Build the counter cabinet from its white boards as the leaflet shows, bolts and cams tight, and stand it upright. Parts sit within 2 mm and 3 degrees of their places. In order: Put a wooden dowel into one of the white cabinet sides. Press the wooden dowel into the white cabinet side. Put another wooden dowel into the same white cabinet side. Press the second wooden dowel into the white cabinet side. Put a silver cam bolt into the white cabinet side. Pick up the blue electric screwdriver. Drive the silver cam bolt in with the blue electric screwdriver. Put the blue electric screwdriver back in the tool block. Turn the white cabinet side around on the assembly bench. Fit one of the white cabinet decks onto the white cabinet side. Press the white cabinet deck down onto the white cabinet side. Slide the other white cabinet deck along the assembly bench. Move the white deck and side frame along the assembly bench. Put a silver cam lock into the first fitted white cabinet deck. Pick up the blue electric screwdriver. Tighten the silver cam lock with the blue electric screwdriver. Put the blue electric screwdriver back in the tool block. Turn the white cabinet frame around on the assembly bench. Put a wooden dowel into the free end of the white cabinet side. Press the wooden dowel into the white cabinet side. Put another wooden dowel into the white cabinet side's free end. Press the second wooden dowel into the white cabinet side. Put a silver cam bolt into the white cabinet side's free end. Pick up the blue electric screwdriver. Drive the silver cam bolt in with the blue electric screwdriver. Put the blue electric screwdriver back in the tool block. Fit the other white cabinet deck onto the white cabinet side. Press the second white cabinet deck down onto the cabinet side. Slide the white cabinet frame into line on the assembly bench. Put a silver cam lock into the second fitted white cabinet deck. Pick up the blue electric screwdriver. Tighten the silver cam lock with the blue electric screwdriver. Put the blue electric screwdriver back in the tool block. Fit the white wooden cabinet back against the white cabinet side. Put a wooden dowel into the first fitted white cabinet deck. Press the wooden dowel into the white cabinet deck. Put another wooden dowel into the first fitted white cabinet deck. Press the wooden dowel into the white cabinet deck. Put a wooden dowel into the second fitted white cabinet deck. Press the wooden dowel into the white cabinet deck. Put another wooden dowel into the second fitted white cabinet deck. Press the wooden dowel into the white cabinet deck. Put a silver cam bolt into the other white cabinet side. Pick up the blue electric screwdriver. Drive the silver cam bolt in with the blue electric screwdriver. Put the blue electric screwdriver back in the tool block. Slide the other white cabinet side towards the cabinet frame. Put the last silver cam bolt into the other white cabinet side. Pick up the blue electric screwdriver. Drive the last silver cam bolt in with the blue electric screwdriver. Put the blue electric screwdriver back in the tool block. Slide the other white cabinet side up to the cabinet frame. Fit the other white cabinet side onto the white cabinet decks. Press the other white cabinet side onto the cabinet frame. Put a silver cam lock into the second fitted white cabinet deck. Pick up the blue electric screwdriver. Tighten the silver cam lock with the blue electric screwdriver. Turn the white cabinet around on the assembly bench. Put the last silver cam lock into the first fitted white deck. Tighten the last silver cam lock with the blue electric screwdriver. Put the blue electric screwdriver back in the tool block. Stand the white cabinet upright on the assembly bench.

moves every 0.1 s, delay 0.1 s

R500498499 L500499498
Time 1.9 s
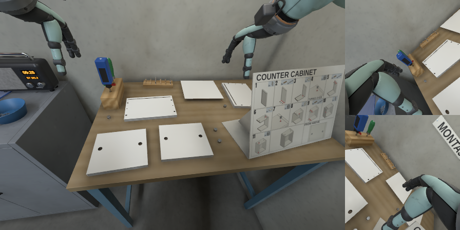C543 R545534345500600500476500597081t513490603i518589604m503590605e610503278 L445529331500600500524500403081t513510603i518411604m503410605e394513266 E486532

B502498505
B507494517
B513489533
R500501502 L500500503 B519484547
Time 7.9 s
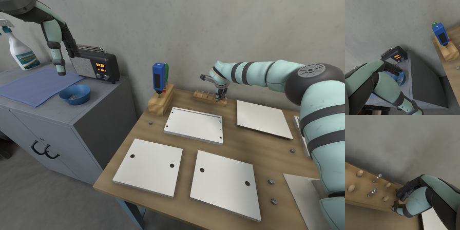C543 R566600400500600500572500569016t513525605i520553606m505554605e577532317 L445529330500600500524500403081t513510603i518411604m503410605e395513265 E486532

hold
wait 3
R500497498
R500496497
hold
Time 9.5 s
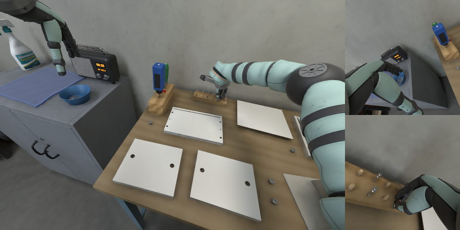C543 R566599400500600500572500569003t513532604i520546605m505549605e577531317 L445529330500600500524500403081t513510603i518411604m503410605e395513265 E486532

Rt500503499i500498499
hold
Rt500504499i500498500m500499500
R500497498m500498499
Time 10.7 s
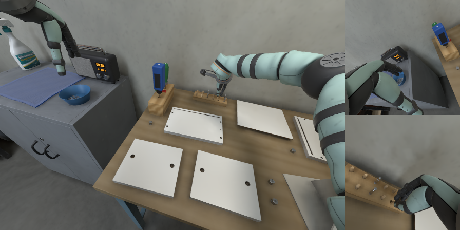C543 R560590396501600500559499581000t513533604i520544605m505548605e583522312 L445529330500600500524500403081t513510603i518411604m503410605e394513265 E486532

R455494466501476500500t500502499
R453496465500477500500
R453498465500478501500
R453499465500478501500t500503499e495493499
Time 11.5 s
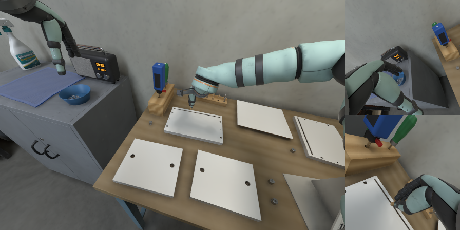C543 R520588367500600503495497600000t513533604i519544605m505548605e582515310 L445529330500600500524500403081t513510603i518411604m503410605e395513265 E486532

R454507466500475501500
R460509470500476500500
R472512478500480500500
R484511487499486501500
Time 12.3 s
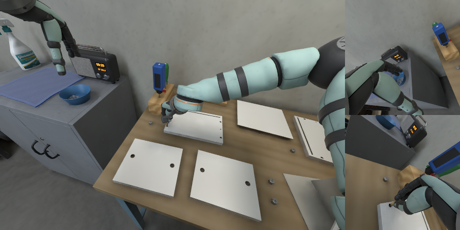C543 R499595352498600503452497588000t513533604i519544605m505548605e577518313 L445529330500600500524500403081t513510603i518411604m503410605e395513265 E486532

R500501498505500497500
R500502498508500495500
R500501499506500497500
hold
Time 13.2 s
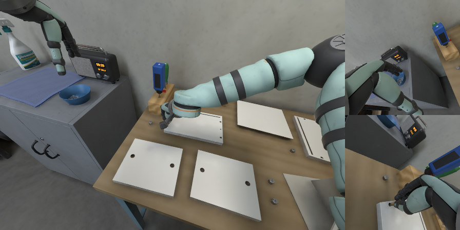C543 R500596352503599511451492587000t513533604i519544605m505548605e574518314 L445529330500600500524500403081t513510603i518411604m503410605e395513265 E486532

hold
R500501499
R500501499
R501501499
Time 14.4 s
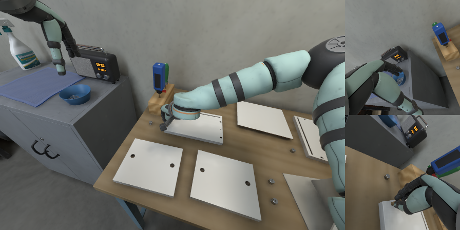C543 R500598352503599511451492587003t513532604i519545605m505550605e574519314 L445529331500600500524500403081t513510603i518411604m503410605e395513266 E486532

Rt500497500i500503500m500503500
R500499499t500495500i500507500m500505500
Rt500495500i500508500m500504500
Ri500506500m500502500
Rt500497500
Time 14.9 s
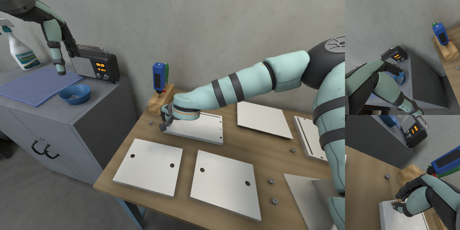C543 R500598352503599511451492587013t513528604i519552605m505554605e574519314 L445529330500600500524500403081t513510603i518411604m503410605e395513265 E486532

R500497499
R500493499
R501489499t500499501i501500501
R500489500
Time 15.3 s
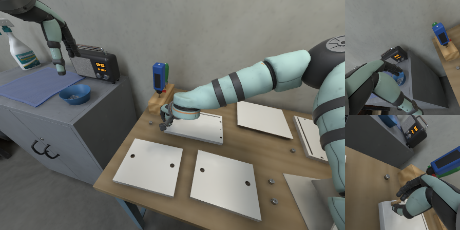C543 R500596352503599511451492587016t513526604i519554605m505554605e575518313 L445529330500600500524500403081t513510603i518411604m503410605e395513265 E486532

R498491502
R496494507
R495497509
R497499506
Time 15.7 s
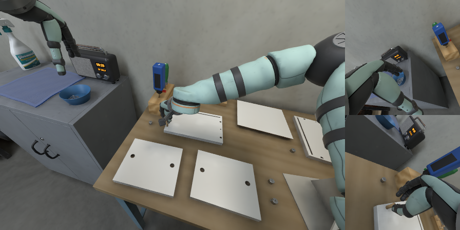C543 R498593354503599511451492587017t513525605i520554606m505554605e573517314 L445529331500600500524500403081t513510603i518411604m503410605e395513266 E486532

hold
hold
hold
hold
hold
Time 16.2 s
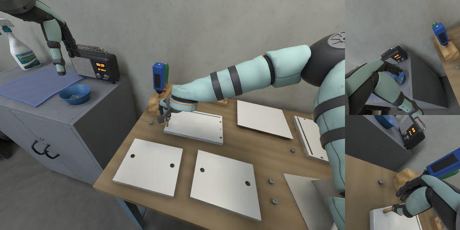C543 R498593355503599511451492587017t513525605i520554606m505554605e573517314 L445529330500600500524500403081t513510603i518411604m503410605e395513265 E486532

R501499500
hold
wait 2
R500499498
R500501498
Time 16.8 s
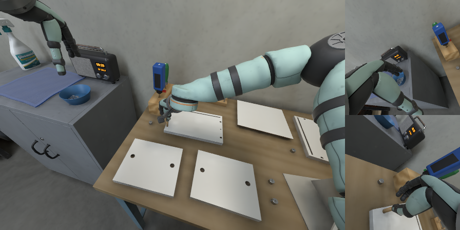C543 R498594356503599511451492587017t513525605i520554606m505554605e573518314 L445529330500600500524500403081t513510603i518411604m503410605e395513265 E486532

R500503498
R500505499
R500506499
R501508499
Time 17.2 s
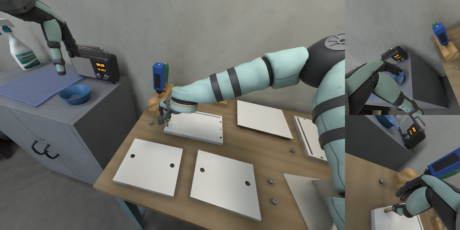C543 R498595356503599511451492587016t512525605i520554606m505554605e572519315 L445529331500600500524500403081t513510603i518411604m503410605e395513266 E486532

R501509500
R500511501
R500513501
R501513501t503498500
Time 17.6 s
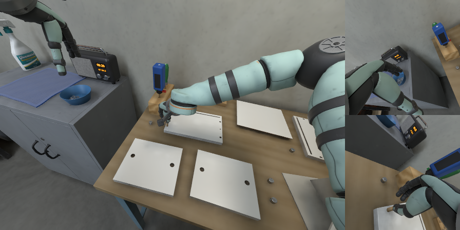C543 R497597356503599511451492587015t511526604i520554606m505554605e572520316 L444529331500600500524500403081t513510603i518411604m503410605e395514267 E486532

R502513502t504497501
hold
Rt505496502
Rt506495502
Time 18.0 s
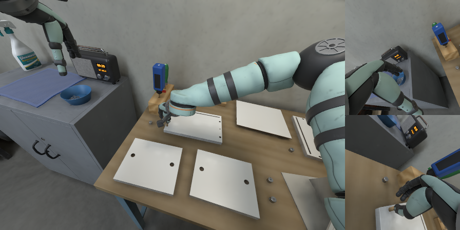C543 R497598356503599511451492587014t510527603i520554606m505554605e571521317 L444530331500600500524500403081t513510603i518411604m503410605e395514268 E486532

Rt507495503
hold
R502511502t508495503
R502505502t508494503
R501497502t508494503
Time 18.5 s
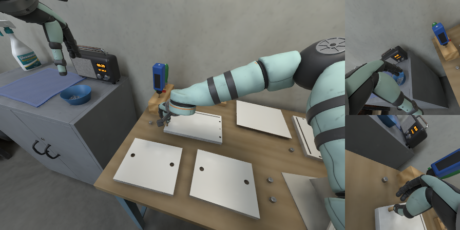C543 R498597356503599510451492587015t512527604i520554606m505554605e571520316 L444530331500600500524500403081t513510603i518411604m503410605e395514267 E486532

R501485501t508494502
R504475501501502501500t506495501e504483492
R518473511500509501500t498501499e510487492
R534480522499515501500t495503498e516494493
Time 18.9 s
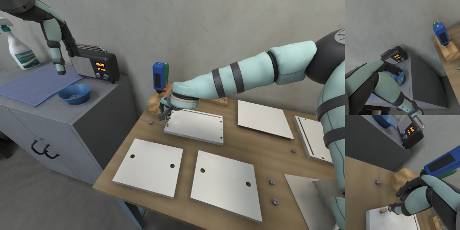C543 R501589358503599510457492590021t519521606i520554606m505554605e575515312 L445529330500600500524500403081t513510603i518411604m503410605e395513265 E486532

R542489530498517502500t494504498
R544495534498516502500
R545498535498514501500t498501500
R544498534499514500500
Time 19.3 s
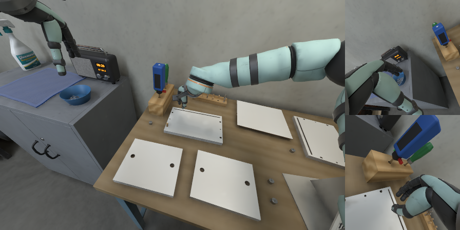C543 R520587373502600506479495598017t513525604i520554606m505554605e583516310 L444530331500600500524500403081t513510603i518411604m503410605e395513265 E486532

R544499532499514500500
R544499531499514501500
R544501532499514501500
R544503533499514501500
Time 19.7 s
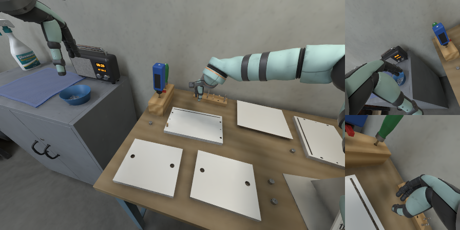C543 R539587387502600503500497600017t513525605i520554606m505554605e587520310 L444529331500600500524500403081t513510603i518411604m503410605e395513266 E486532

R544506533499515501500
R542508531499515500500
R532511524499513500500
R521512516500512500500
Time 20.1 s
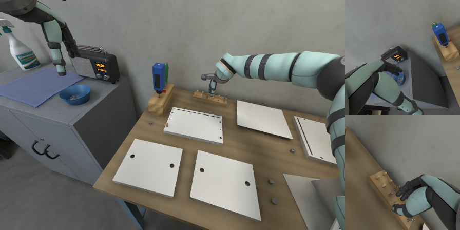C543 R557591400500600500522500598017t513525605i520554606m505554605e585526313 L445530331500600500524500403081t513510603i518411604m503410605e394513265 E486532

R509508507501507500500
hold
hold
R499498498500500500500
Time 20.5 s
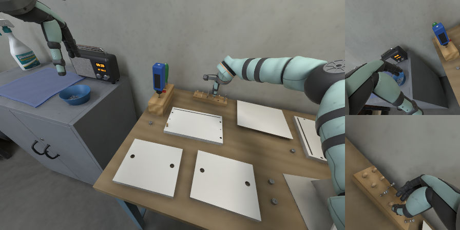C543 R560594402500600500528500596017t513525605i520554606m505554605e584528314 L445529330500600500524500403081t513510603i518411604m503410605e394513265 E486532

hold
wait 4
R499498498
hold
hold
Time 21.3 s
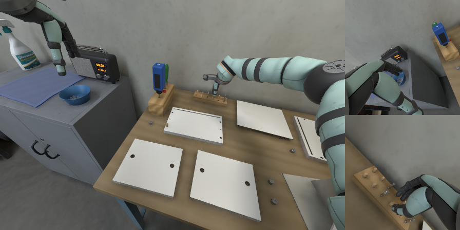C543 R559594402500600500528500596017t513525605i520554606m505554605e583528314 L445530331500600500524500403081t513510603i518411604m503410605e394513265 E486532

hold
R500505499
R500512499
R500513499
R500510499
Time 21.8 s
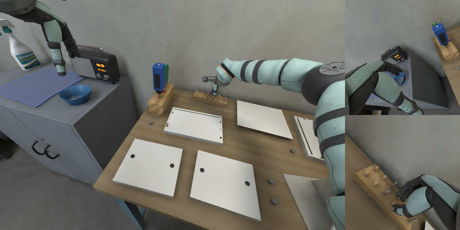C543 R559597403500600500528500596017t513525605i520554606m505554605e583531315 L445530331500600500524500403081t513510603i518411604m503410605e394513265 E486532

R500505499
hold
R499498498
hold
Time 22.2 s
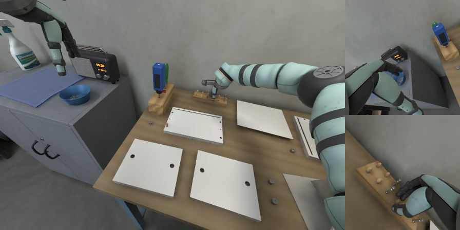C543 R559600403500600500528500596017t513525605i520554606m505554605e583532315 L445530331500600500524500403081t513510603i518411604m503410605e394513265 E486532

hold
Rt500503500i500496499m500498500
Rt500505500i500493499m500496500
Rt500505500i500494500m500496500
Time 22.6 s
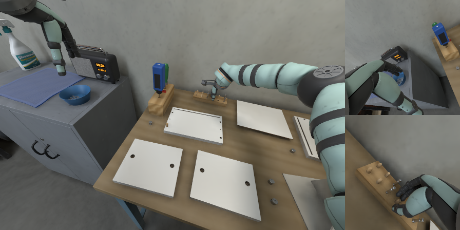C543 R559600403500600500528500596014t513526605i520552605m505553605e583532315 L444530331500600500524500403081t513510603i518411604m503410605e394513265 E486532

Rt500505500i500496500m500495500
Rt500502500i499500500m500499500
Rt500505498i499498499m500498499
Rt500501500i500499500m500499500
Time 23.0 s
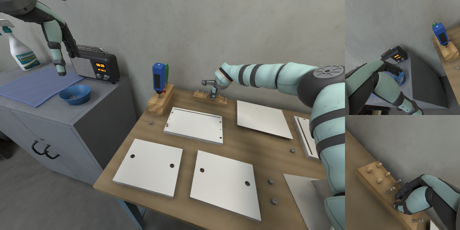C543 R559600403500600500528500596005t513531605i520548605m505549605e583532315 L445530331500600500524500403081t513510603i518411604m503410605e394513265 E486532

Rt500504499i500497500m500498500
hold
Rt500504499m500498499
Rt500504499m500498499
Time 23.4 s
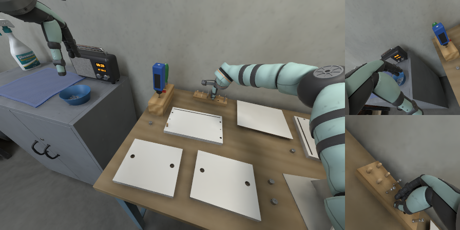C543 R559600403500600500528500596002t513533604i520546605m505548605e583532315 L445530331500600500524500403081t513510603i518411604m503410605e394513265 E486532

R500495498i500498499m500497499
R500490498t500503499m500498499
R500486498
R499482498t500502500i499500500
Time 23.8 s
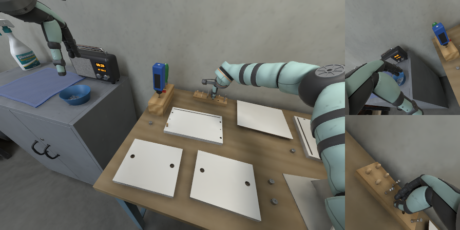C543 R559597403500600500528500596001t513533604i520545605m506548605e583530315 L445530331500600500524500403081t513510603i518411604m503410605e394513265 E486532

R495474496500499500500
R489468493500497500500t500503499
R475470486501496500500i500499500
R462475478501495500500t500502499m500499500
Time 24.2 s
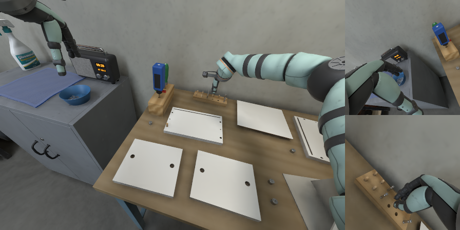C543 R556587401500600500525500597001t513533604i519546605m506548605e583523312 L445530331500600500524500403081t513510603i518411604m503410605e394513265 E486532

R456483475500494499500t500501500i500499500
R453490474500494499500e483485500
R452496474501494500500t500501500
R452499473501494500500i500501500
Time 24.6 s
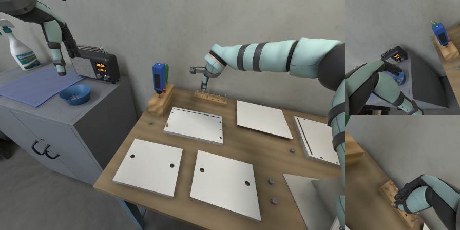C543 R536581391501600502517498599002t513532605i520546605m506548605e579516311 L445529331500600500524500403081t513510603i518411604m503410605e395513266 E486532

R452504473500495500500
R453508474500495501500t500501500m500499500
R456515475500494501500
R460521478500494500500i500499500
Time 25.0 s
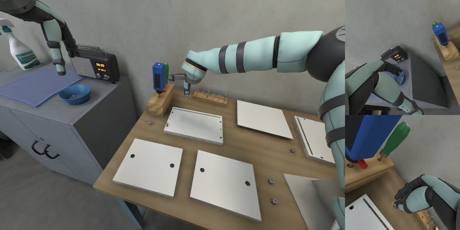C543 R515584380500600503509497600003t513532605i520547606m506548605e569515313 L445529330500600500524500403081t513510603i518411604m503410605e395513265 E486532

R472524484501495500500
R485523491501497500500t500501499
R495514496500498501500
R500504498
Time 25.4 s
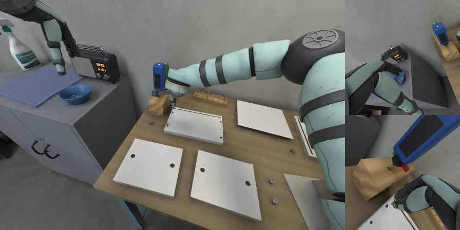C543 R505594374501600504502496600002t513532605i520546606m506548605e564519316 L445529330500600500524500403081t513510603i518411604m503410605e395513265 E486532

hold
hold
Rt500501500
hold
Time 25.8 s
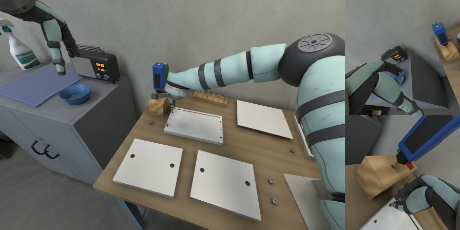C543 R505595374500600504502496600003t513532604i520546606m506548605e564519316 L445529330500600500524500403081t513510603i518411604m503410605e395513265 E486532

R501498500
R502498500
hold
hold
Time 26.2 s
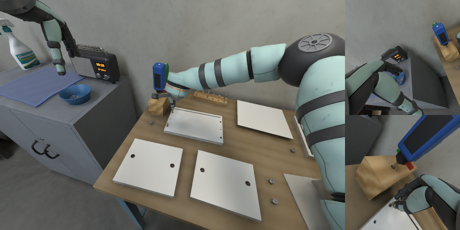C543 R505595374500600504502496600003t513532605i520546606m506548605e564519316 L445529330500600500524500403081t513510603i518411604m503410605e395513265 E486532

hold
R500501500
R500503500
R501503500
R501503499
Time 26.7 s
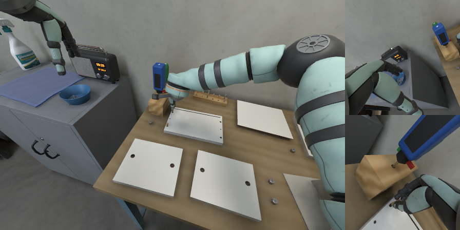C543 R505596375500600504502496600003t513532605i520546606m506548605e564520316 L445529330500600500524500403081t513510603i518411604m503410605e395513265 E486532

R500502499
R500502499
R500502498
R501501498
